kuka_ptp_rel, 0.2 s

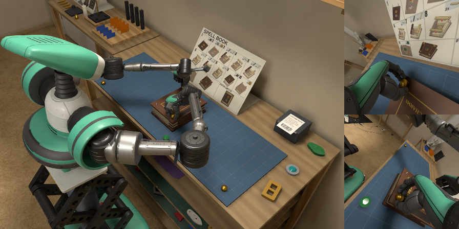R joints 99 50 -100 104 115 -53 -46, 455 -74 91, 1 0 -100, 0 100 0, 21, tips 16 28 124, 24 64 125, 6 65 125, -10 40 65, -21 39 59. L joints 82 1 -70 54 30 -104 97, 633 50 92, -1 1 -100, -57 -82 0, 23, tips 15 -26 124, 24 -64 125, 7 -64 125, -10 -40 66, -21 -39 60. Torso joints 258. Base. Camera -193 -859 1081, 46 56 -70, 77 -63 0

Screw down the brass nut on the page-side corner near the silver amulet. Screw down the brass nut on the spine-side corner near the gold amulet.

R: PTP_REL {A1 -0.04, A2 0.01, A3 0.01, A4 -0.09, A5 0.07, A6 -0.02, A7 -0.12}
R: GRIP(4.9)
R: SET_thumb({thumb_x 0.2, thumb_y 3.1, thumb_z -1.0})
R: SET_index({index_x -0.2, index_y -2.2, index_z -0.2})
R: SET_middle({middle_x 0.3, middle_y -2.0, middle_z -1.2})
R: SET_ring({ring_x 0.0, ring_y -1.0, ring_z -0.4})
R: SET_little({little_x 0.6, little_y -0.5, little_z -1.2})
L: PTP_REL {A1 -0.01, A2 -0.36, A3 0.06, A4 -0.55, A5 -0.12, A6 -0.04, A7 0.57}
L: GRIP(6.0)
L: SET_thumb({thumb_x 1.2, thumb_y -9.5, thumb_z -1.9})
L: SET_index({index_x -0.4, index_y 0.7, index_z -0.5})
L: SET_middle({middle_x -1.0, middle_y 0.7, middle_z -0.7})
L: SET_ring({ring_x 0.1, ring_y 0.3, ring_z -2.5})
L: SET_little({little_x 0.8, little_y -1.0, little_z -2.4})
